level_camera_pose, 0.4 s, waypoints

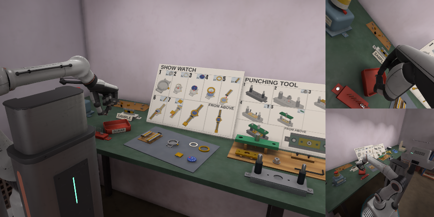R -272 453 1114, 18 98 -5, 33 -2 94, 0, tips 24 55 155, 26 77 157, 10 64 89, -14 60 79, -31 59 73. Base. Camera 539, 0 35 93, 100 0 0
R432613529518598495533498594000t500500500i500500500m500500500r500500500l500500500 B500500500

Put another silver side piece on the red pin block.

R426618511516598491554499584000t501507497i501494497l501500500
